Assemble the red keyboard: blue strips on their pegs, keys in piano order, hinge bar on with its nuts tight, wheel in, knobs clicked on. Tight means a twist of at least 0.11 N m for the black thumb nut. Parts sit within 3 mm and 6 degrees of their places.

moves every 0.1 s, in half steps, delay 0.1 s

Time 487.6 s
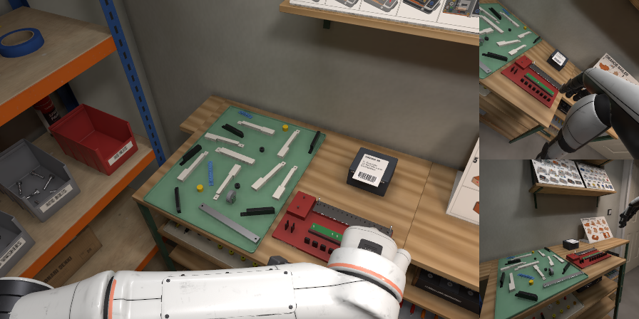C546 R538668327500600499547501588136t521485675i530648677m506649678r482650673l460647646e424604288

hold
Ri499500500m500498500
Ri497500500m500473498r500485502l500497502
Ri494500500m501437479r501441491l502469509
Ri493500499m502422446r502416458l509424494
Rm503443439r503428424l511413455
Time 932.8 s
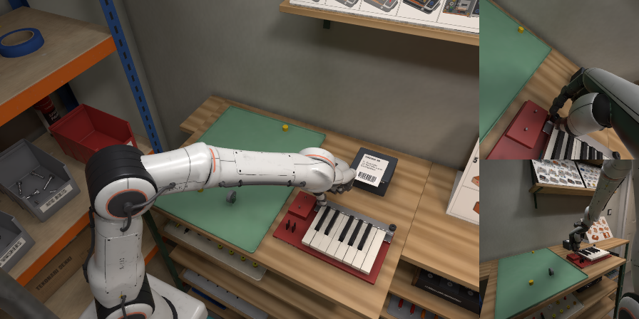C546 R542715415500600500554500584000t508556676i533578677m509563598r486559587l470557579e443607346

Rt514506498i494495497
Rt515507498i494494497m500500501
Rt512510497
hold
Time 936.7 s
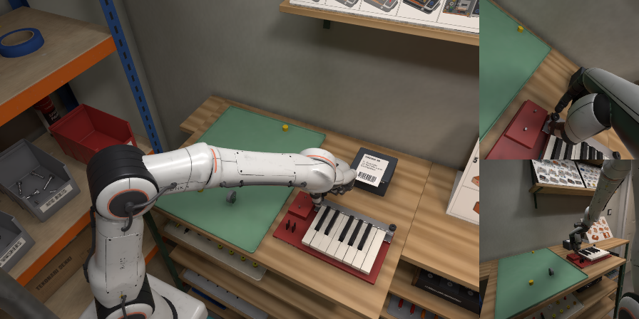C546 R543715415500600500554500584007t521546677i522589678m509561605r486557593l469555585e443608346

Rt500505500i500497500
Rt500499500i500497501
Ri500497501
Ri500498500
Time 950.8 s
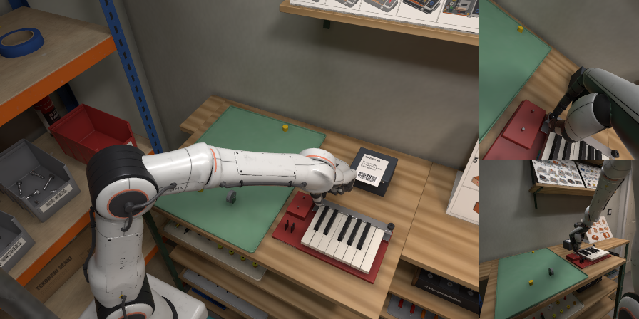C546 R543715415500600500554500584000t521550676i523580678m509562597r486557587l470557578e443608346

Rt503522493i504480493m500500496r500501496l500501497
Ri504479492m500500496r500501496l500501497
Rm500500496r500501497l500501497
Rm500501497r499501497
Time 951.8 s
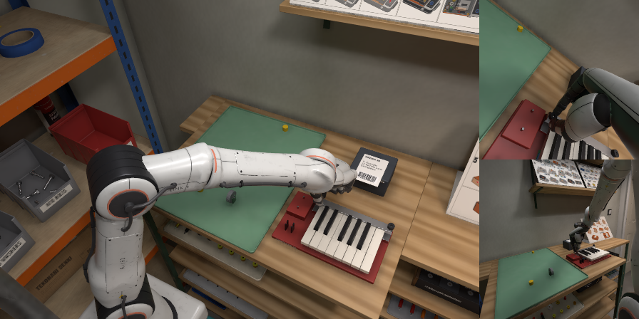C546 R543715415500600500554500584000t521551676i524580678m509564589r485560580l469560572e443608346

R496498502502512500500
R498498502500510500500
R498498502500510500500t505522492r500501499
R498498500500512500500
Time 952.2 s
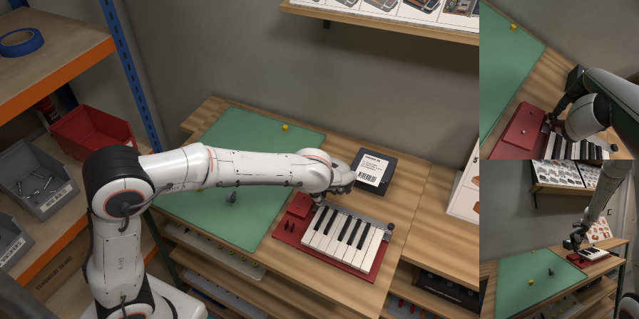C546 R543715415500600500561500579000t520550676i524579678m509564589r485560580l469560572e441607345

R496498501500512500500
R496498502500512500500
R498498502500512500500
R498498502500510500500
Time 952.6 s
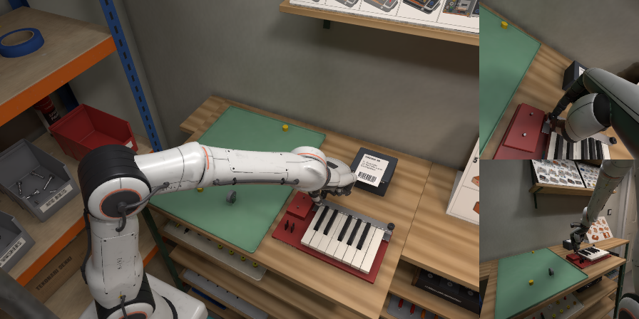C546 R543715415500600500568500573000t519551676i524579678m509564589r486561579l469560572e440607345

R498498502500510500500t507522492i502481492
R496498502500512500500
R496498502500512500500
R498498502500512500500
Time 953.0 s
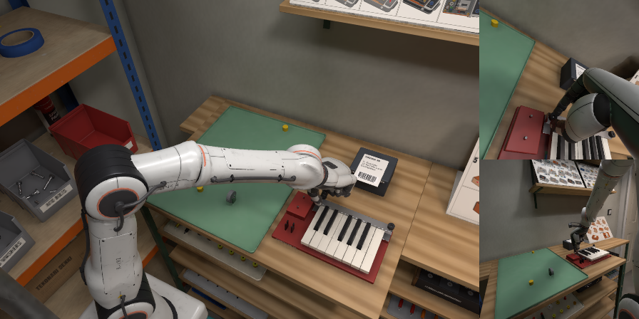C546 R543715415500600501574500567000t519551676i523579677m509564589r486561579l469560572e439606345

R498498502500512500500t509522493i503481493
R498498500500512500500
R498498500500500500500
Rt511523493
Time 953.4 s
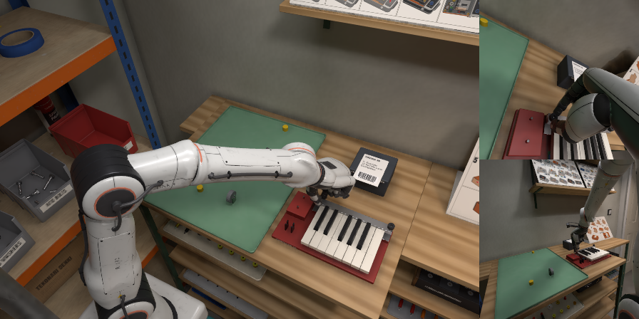C546 R543715415500600501578500562000t517550676i523579678m509564589r486561579l469560572e438606345

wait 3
Rt510519494i503484494
R500498500t504508498i501493498
R500496500t500499500i500501500
hold
R498494500t500498500i500502500
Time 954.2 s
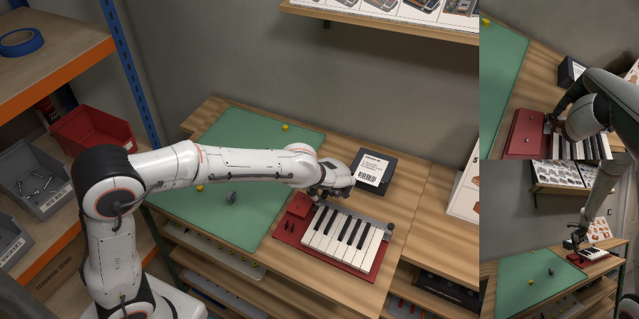C546 R543715415499600501577500564002t517549676i523580678m509564589r486561579l469560572e438606345

R498492500t501498500i500502500
R498474500t501496500i499505500m500500501r500500501l500500501
R500458498t503493500i499509500m500501505r500499502l500500504
R500454498t503495500m500498509r500497509l501497507
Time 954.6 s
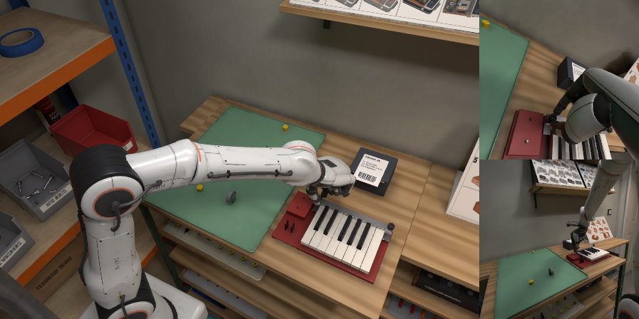C546 R543711415500600501577500564007t518546676i523584678m509564590r486561580l468560573e436606344

R498464498i499505500m500498511r500498505l502496509
R498478500t501500500i499502500r500498509l501498505
Rm499500503r500499507l500500502
Rm499500503l500500503
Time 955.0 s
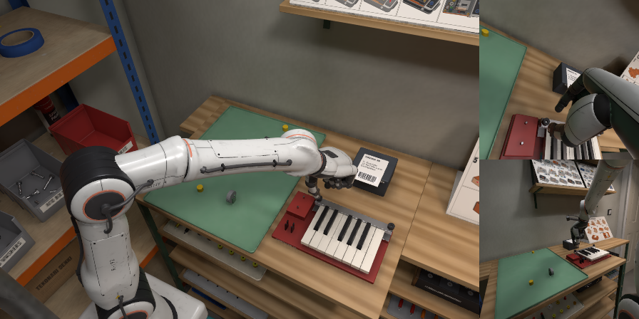C546 R543705415500600501577500564014t521542676i522591678m509562601r486558589l469556581e435605343

Rt501500500m499500503l501499504
R496498499t501497500i500503500r500500501l501499503
R478496503500498500500t501491500i500508500m500500503
R456494506500496500500t500489500i500511500m500500502
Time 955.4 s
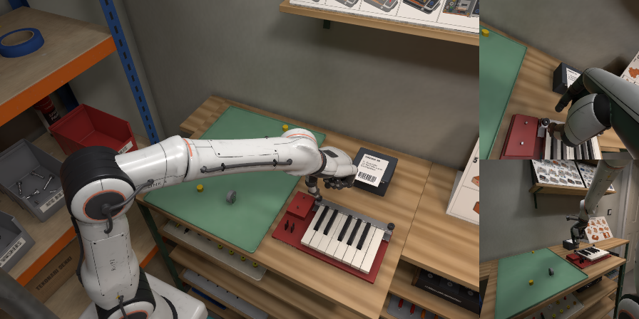C546 R541704415499600501577500564018t521539676i522594678m509562604r486557594l470556584e433605343

R429494511500492500500
R409496515500488500500
R401498516500486500500
R399500517500484500500
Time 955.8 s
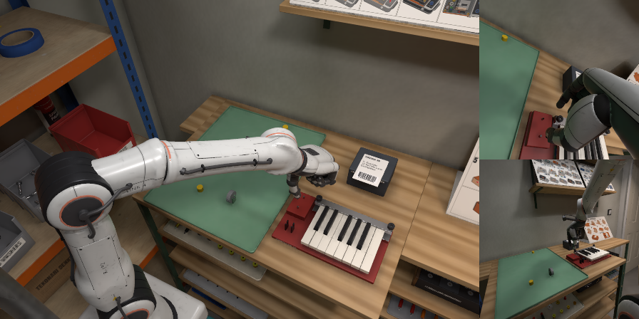C546 R523704418501600501572499570030t521531676i522603678m509562606r486557594l470556584e422604337

R397500517500484502500
R399500517500484502500
R399500517500484502500
R400502519500484502500
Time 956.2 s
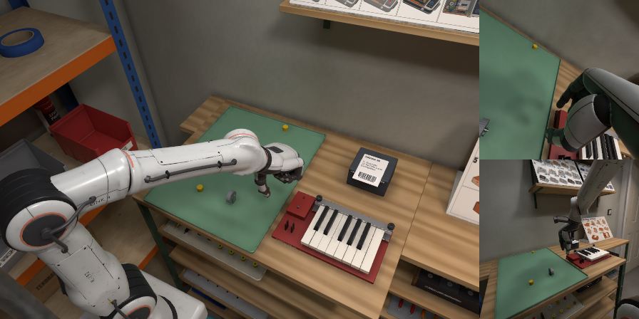C546 R504704422502600501564498577030t521531676i522603678m509562606r486557594l470556584e411604328

R400508519500482502500
R403514516501484504500
R415530515501488504500
R431544513501492504500
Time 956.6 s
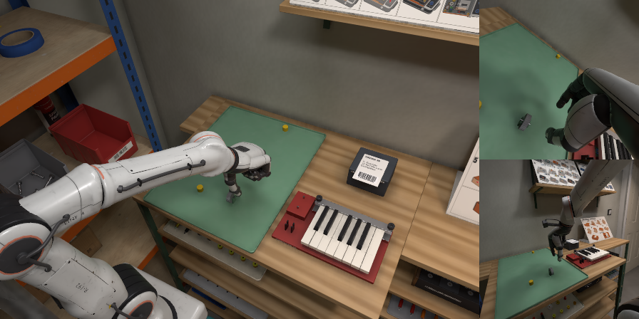C546 R482706425502600501554498584030t521531676i522603678m509562606r486557594l470556584e406606319

R463544507
R486536504
R498522500
hold
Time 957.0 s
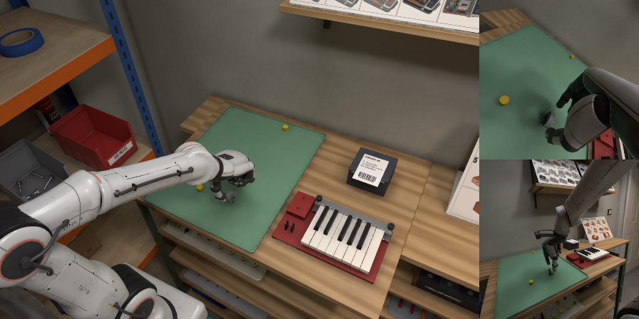C546 R475715427501600501552499585030t521531676i522603678m509562606r486557594l470556584e408606319

hold
hold
R501510504
R499522506
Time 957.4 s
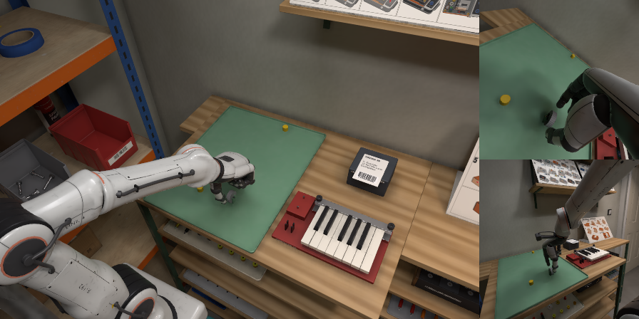C546 R475716427501600501552499585030t521531676i522603678m509562606r486557594l470556584e408605320

R499528504498500500500
R500522500
R502512498
hold
